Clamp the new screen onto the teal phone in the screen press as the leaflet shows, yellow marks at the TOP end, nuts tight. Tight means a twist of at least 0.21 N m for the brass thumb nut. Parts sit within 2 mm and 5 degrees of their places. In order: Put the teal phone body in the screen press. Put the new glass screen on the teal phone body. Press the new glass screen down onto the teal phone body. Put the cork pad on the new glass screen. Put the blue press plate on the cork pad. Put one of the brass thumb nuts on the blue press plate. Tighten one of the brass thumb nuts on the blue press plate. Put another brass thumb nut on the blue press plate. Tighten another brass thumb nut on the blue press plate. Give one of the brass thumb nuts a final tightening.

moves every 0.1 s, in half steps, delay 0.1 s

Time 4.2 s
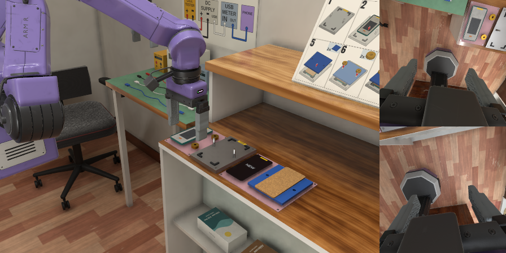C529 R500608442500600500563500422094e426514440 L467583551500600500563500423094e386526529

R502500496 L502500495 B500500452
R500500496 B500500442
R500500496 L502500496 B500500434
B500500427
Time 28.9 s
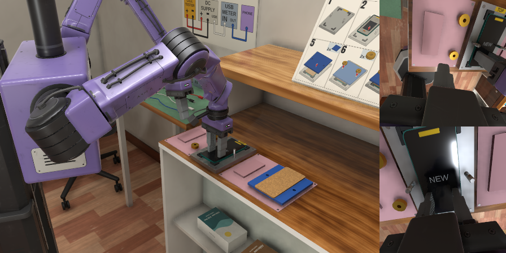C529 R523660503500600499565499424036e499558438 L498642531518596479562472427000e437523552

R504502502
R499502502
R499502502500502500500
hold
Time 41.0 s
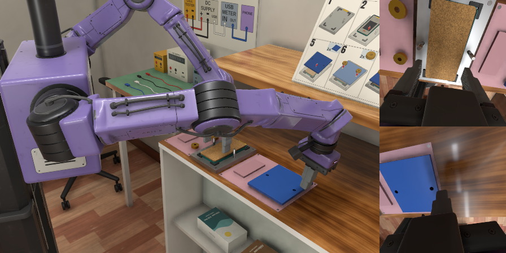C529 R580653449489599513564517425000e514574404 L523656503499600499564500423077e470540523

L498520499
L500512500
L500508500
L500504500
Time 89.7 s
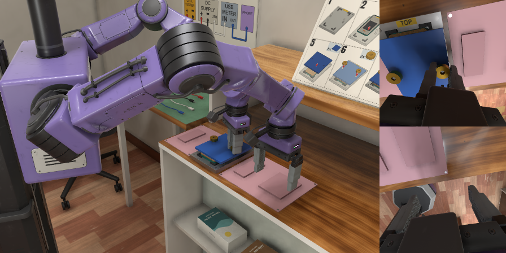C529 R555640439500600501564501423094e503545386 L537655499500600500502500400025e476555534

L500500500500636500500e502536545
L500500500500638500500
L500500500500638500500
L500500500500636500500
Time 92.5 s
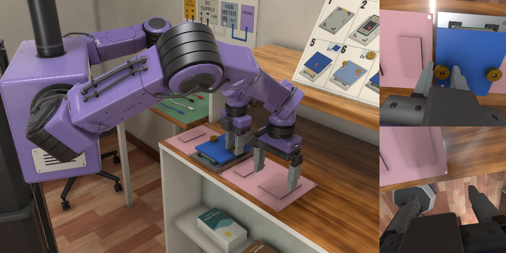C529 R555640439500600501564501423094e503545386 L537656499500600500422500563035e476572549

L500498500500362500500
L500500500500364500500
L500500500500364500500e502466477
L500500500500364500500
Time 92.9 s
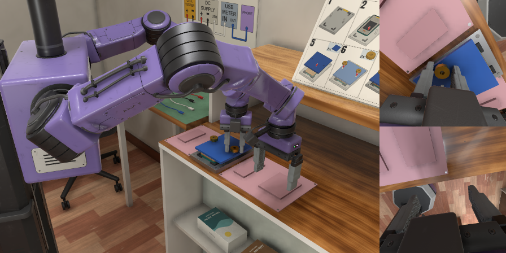C529 R555640439500600501564501423094e503545386 L537656499500600500401500484035e476565545

L500498500500364500500
L500498500500364500500e501466470
L500498500500362500500
L500500500500362500500
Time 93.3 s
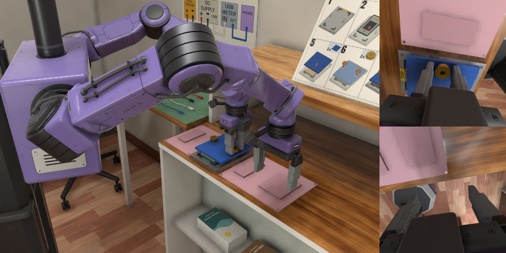C529 R555640439500600501564501423094e503545386 L537656499501600500437500422035e476559540

L500500500500364500500e500468461
L500498500500364500500
L500498500500364500500
L499498502500364500500e497474457
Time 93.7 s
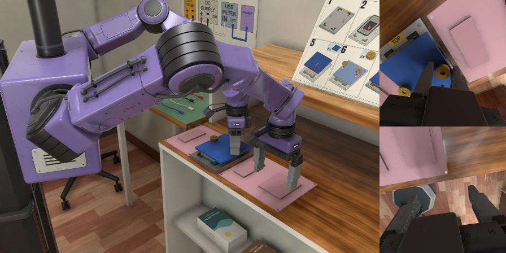C529 R555640439500600501564501423094e503545386 L537656499500600500516500401035e476553532

L500500500500364500500
L500500500500364500500
L500498500500364500500
L500498500500378500500
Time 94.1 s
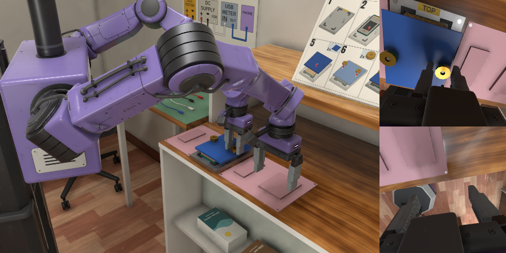C529 R555640439500600501564501423094e503545386 L537656499500600500589500454035e476549523

L500498500500456500500e498496490
L500500500500544500465
L499500502498610499500
L499502502498632499500
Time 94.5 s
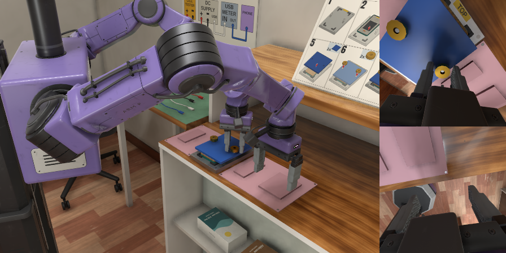C529 R555640439500600501564501423094e503545386 L537655499500600500588500452025e475550524

L499502502500638500500e503522552
L499502502500638500500
L499502502500638500500
L500502500500638500500e502534549
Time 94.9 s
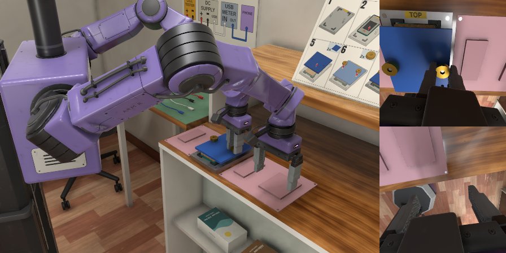C529 R555640439500600501564501423094e503545386 L537655499500600500523500403025e476554532

L500502500500638500500
L500502500500636500500
L500502500500636500500
L500502500500636500500e501540538
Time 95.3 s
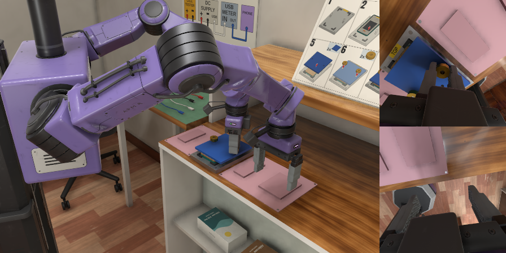C529 R555640439500600501564501423094e503545386 L537655499500600500452500412025e476559540

L500502500500638500500
L500502500500638500500
L500502500500636500500e498538528
L500502500500636500500
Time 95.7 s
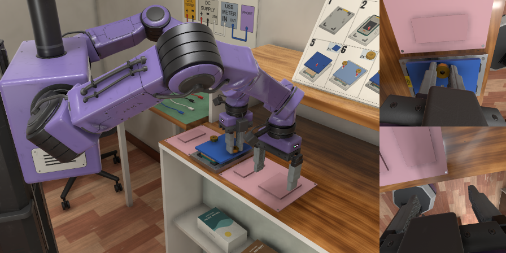C529 R555640439500600501564501423094e503545386 L537655499500600500403500477025e476566545

L500502500500636500500
L500502500500638500500e497538521
L500502500500638500500
L500502500500638500500
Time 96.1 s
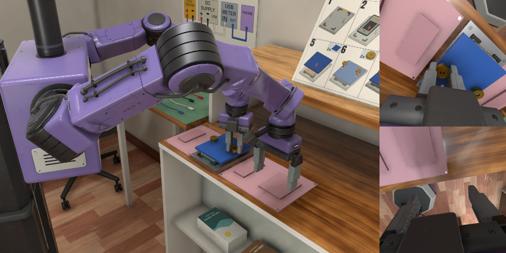C529 R555640439500600501564501423094e503545386 L537656499500600500424500565025e476572549

L499502502500636500500e499534513
L497502501500636500500
L499502502500636500500e496538514
L499502502500630500500
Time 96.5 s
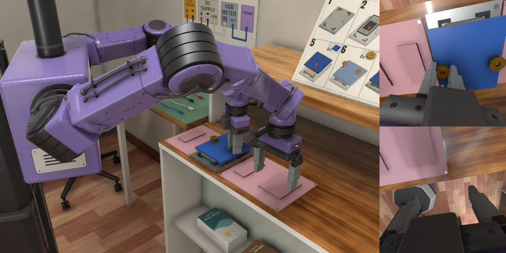C529 R555640439500600501564501423094e503545386 L537656499500600500487500599025e476578551

L499502502500590500500
L499502502500546500500
hold
hold
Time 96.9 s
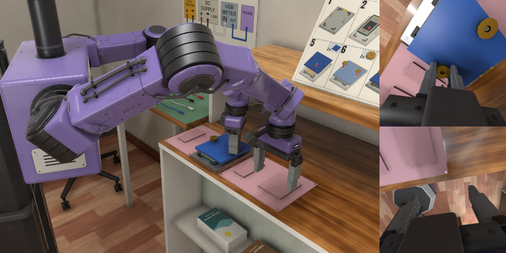C529 R555640439500600501564501423094e503545386 L537656499500600500536500593025e475580552

hold
L499502502500454500510e501492498
L499502502500406500500
L498500499500372500500e505472489
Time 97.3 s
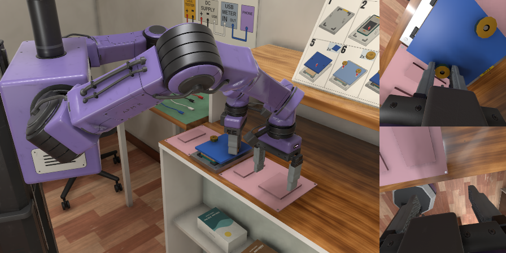C529 R555640439500600501564501423094e503545386 L537656500500600500515500599035e475579552

L499498497500364500500
L499498497500364500500e503472488
L500498500500364500500
L500500500499362502500
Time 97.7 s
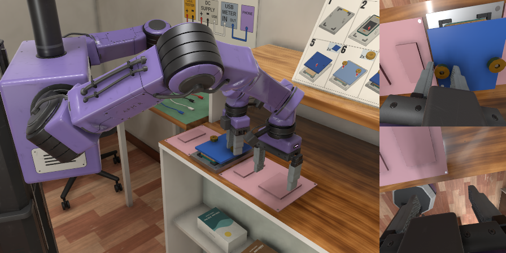C529 R555640439500600501564501423094e503545386 L537656499500600500437500578035e476574550

L500498500500362500500e503468484
L500498500500362500500
L500500500500364500500
L500500500500364500500e502466477
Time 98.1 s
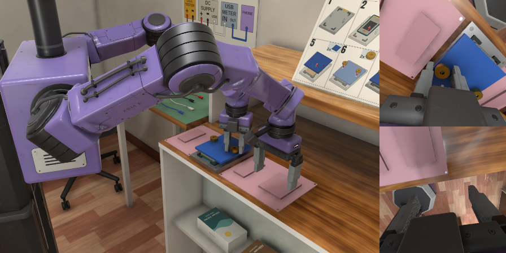C529 R555640439500600501564501423094e503545386 L537656499500600500401500515035e476567546

L500500500500364500500
L500498500500364500500
L500498500500364500500e501464470
L500498500500364500500
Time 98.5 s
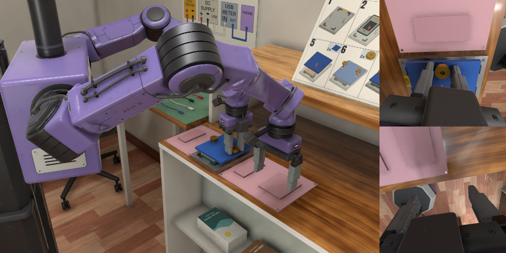C529 R555640439500600501564501423094e503545386 L537656499500600500429500429035e476561541

L499500502500362500500
L499500502500362500500e499468462
L500500500500364500500
L500500500500364500500
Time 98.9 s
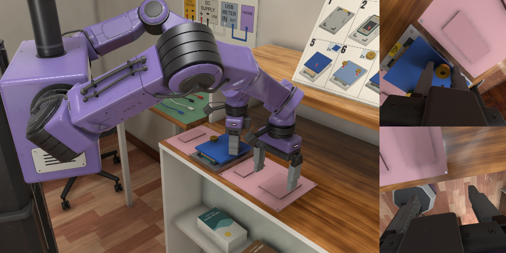C529 R555640439500600501564501423094e503545386 L537656499500600500505500400035e476555535

L500500500500364500500e498474455
L500498500500364500500
L500498500500364500500
L499500502500364500500
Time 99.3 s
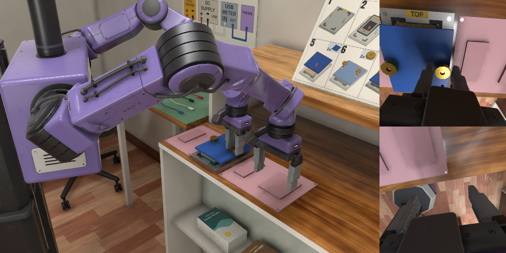C529 R555640439500600501564501423094e503545386 L537656499500600500577500437035e476551526

L500500500500378500500e495484458
L500498500500456500500
L500498500500544500465
L499500502500610500500
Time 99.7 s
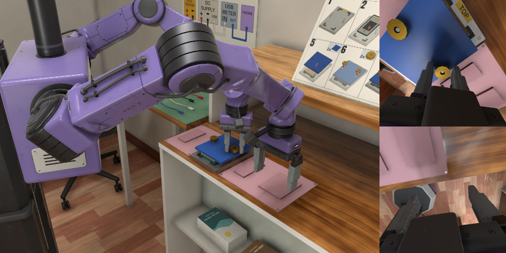C529 R555640439500600501564501423094e503545386 L537656499500600500595500469026e475549522

L499502502498632499500e502520554
L499502502500638500500
L500502500500638500500e504530554
L498502499500638500500
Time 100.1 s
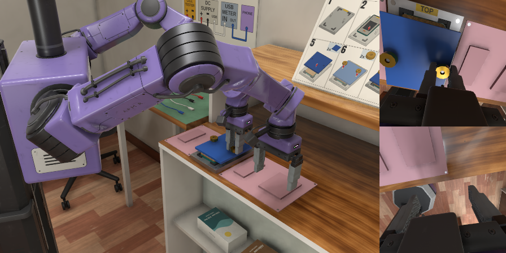C529 R555640439500600501564501423094e503545386 L538656499500600500552500414025e476553531

L498502499500636500500
L497502501499636502500e501536547
L497502501499638502500
L497502501499638502500
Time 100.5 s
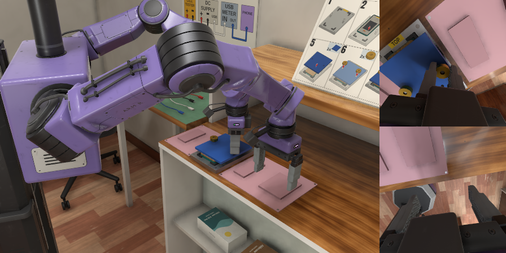C529 R555640439500600501564501423094e503545386 L538656499501600500471500404025e476558539

L497502501500638500500e500536535
L499502502500636500500
L499502502500636500500e499542532
L499502502500636500500
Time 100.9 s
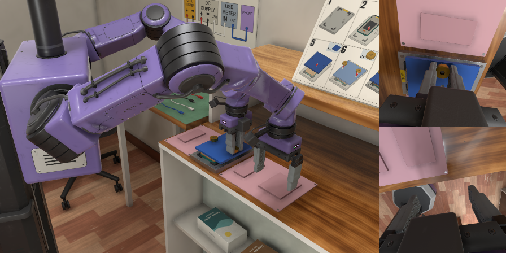C529 R555640439500600501564501423094e503545386 L537656499500600500406500467025e476564544

L499502502500636500500
L499502502500638500500e499538522
L499502502500638500500
L499502502500636500500e498540519
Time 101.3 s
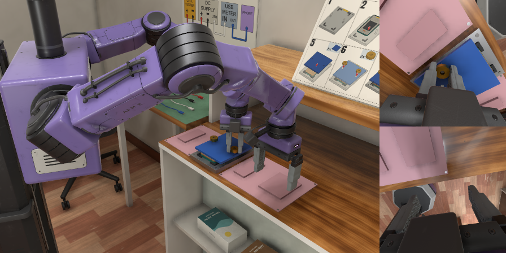C529 R555640439500600501564501423094e503545386 L537656499500600500412500548025e476571548

L499502502500636500500
L499502502500636500500e498540514
L499502502500638500500
L499502502500638500500
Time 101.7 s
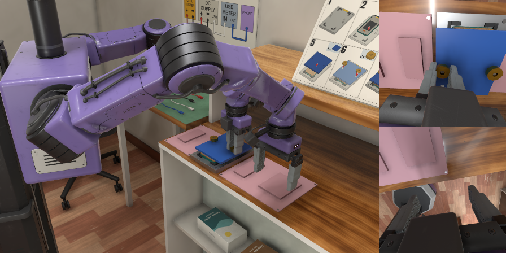C529 R555640439500600501564501423094e503545386 L537656499500600500466500594025e476577551

L499502502500630500500e499532508
L499502502500590500500
L499502502500546500500
hold
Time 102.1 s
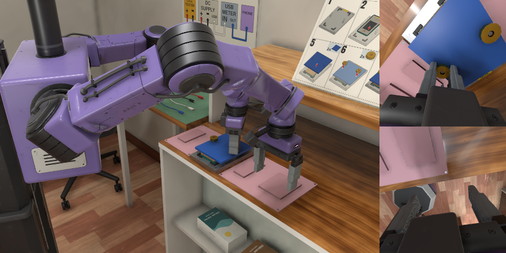C529 R555640439500600501564501423094e503545386 L537656499500600500534500594025e475581552

hold
hold
L500502500500452500510
L500502500500406500500e503480493
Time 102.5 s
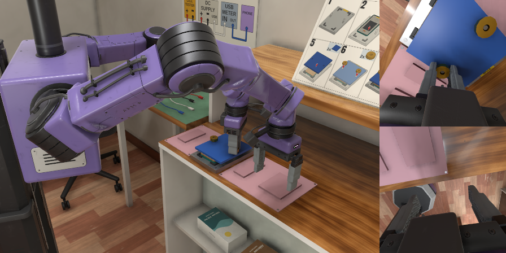C529 R555640439500600501564501423094e503545386 L537656499500600500532500595035e475581552

L501500498500372500500
L498498499500364500500e501468492
L500498500500364500500
L498498499500364500500e504468486
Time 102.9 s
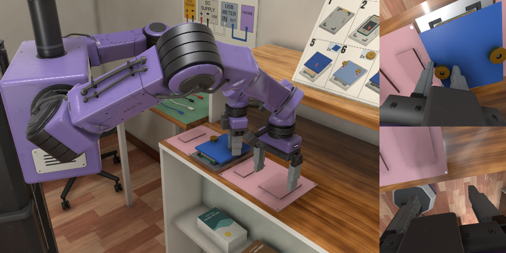C529 R555640439500600501564501423094e503545386 L537656499500600500454500589035e476575550

L500500500500362500500
L500498500500362500500e502470486
L500500500500362500500
L498500499500364500500
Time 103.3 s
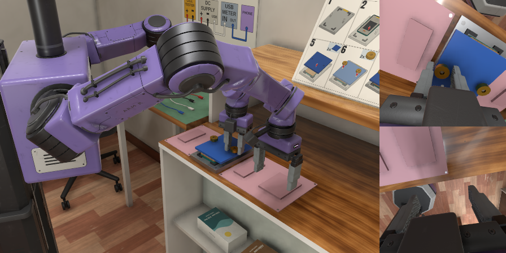C529 R555640439500600501564501423094e503545386 L537656499500600500403500525035e476570548

L500498500500364500500e502464477
L500498500500364500500
L500498500500364500500
L500500500500364500500e502468470
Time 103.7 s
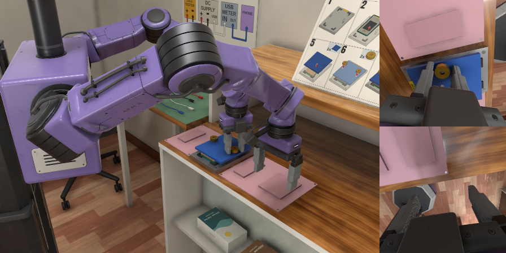C529 R555640439500600501564501423094e503545386 L537656499500600500416500445035e476563543

L500500500500364500500
L499500502500362500500
L500498500500362500500e499468462
L500498500500364500500
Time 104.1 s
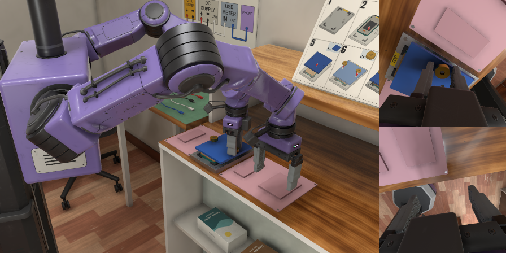C529 R555640439500600501564501423094e503545386 L537656499500600500485500401035e476557537

L500500500500364500500
L500500500500364500500
L500500500500364500500e498476455
L500498500500364500500
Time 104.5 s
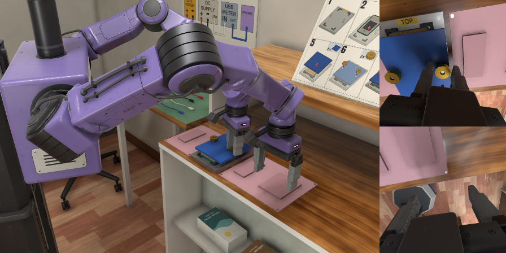C529 R555640439500600501564501423094e503545386 L537656499500600500554500416035e476552528

L499498502500364500500
L500498500500378500500
L500500500500456500500e499496488
L500500500500544500465
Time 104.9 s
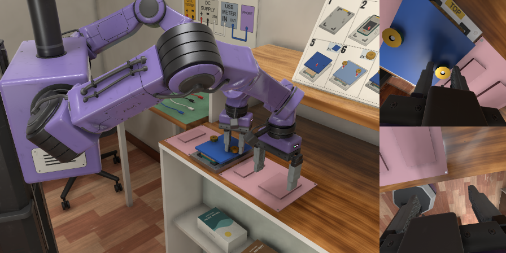C529 R555640439500600501564501423094e503545386 L537656499500600500598500480035e475549521

L499502502500610500500
L499500502500632500500
L499500502500638500500e502524554
L499500502500638500500
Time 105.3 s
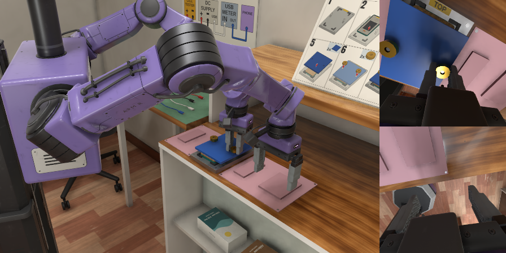C529 R555640439500600501564501423094e503545386 L537656499500600500569500427025e476552529

L499500502500638500500
L500500500500638500500
L500500500499636502500e501536547
L500500500499636502500
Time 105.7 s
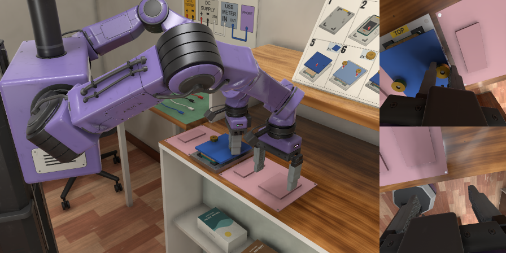C529 R555640439500600501564501423094e503545386 L537656499500600500481500402025e476557537

L500500500499636502500
L500500500500638500500e499538537
L500500500498638499500
L500500500500636500500
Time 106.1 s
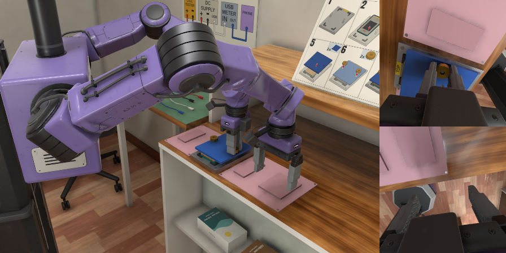C529 R555640439500600501564501423094e503545386 L537656499500600500414500448025e477564544

L500500500499636502500e497538525
L500500500500636500500
L500500500500638500500
L500500500499638502500e498540519
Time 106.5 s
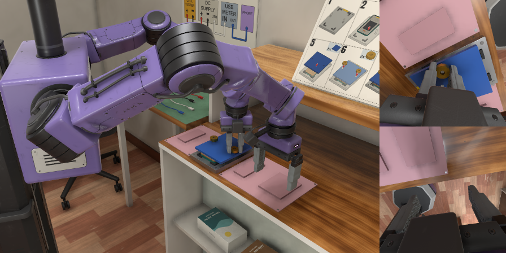C529 R555640439500600501564501423094e503545386 L537656499500600500404500529025e476570548

L498500499499636502500
L498500499499636502500
L498500499500636500500e495532515
L497500501500638500500
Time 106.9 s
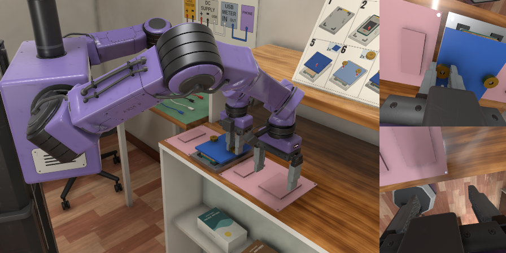C529 R555640439500600501564501423094e503545386 L538656499500600500457500590025e476576550

L497500501500638500500e497534512
L497500501500630500500
L497500501500590500500
L497500501500546500500
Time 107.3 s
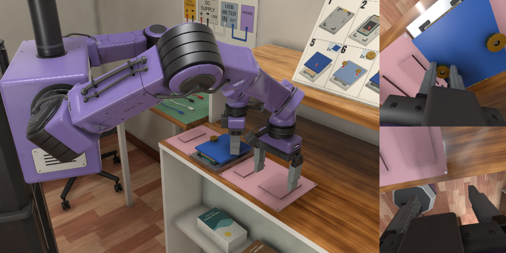C529 R555640439500600501564501423094e503545386 L538656499500600500531500595025e475581552

hold
hold
hold
L497500501500452500510e504496495
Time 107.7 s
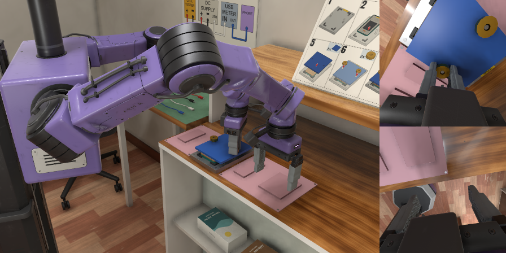C529 R555640439500600501564501423094e503545386 L538656499500600500537500593025e475581552

L497500501500406500500
L498500499500372500500e504476491
L500500500500364500500
L500500500499362502500
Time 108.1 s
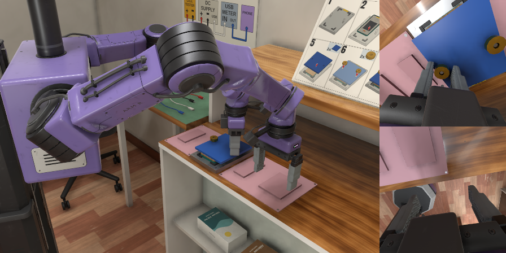C529 R555640439500600501564501423094e503545386 L537656499500600500484500599035e476578551

L500498500500362500500e504468486
L500498500500362500500
L500498500500364500500
L500500500500364500500e505468480
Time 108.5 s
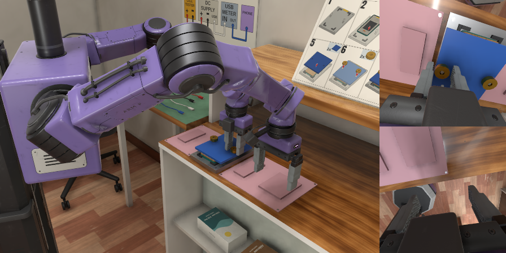C529 R555640439500600501564501423094e503545386 L537656499500600500411500545035e476571548

L500500500500364500500
L500500500500362500500
L500498500500362500500e502466477
L500498500500364500500
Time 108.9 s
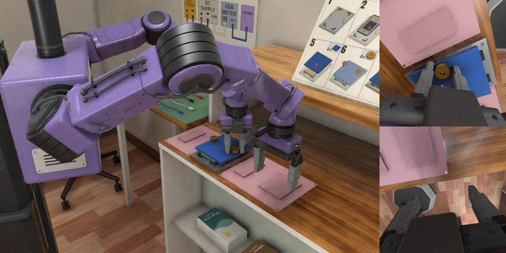C529 R555640439500600501564501423094e503545386 L537656499500600500404500474035e476565544

L500498500500364500500
L500498500500364500500e501466470
L500498500500364500500
L500500500500364500500
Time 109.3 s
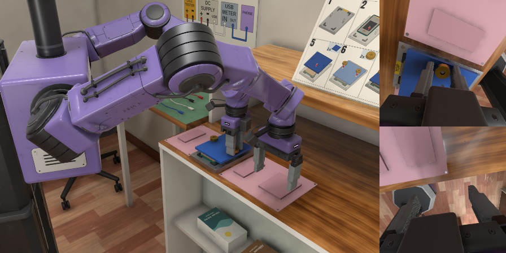C529 R555640439500600501564501423094e503545386 L537656499500600500464500407035e477559539

L499500502500378500500
L500500500500450500500
L500498500500534500465e499512517
L500500500500596500500
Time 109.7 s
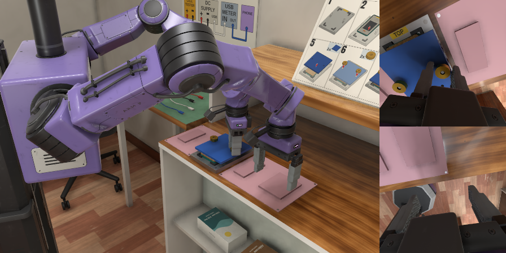C529 R555640439500600501564501423094e503545386 L537656499500600501503501400027e477556535

L500500500497618501500
L500500500497624501500
L500500500500624500500e500536535
L500500500500622500500
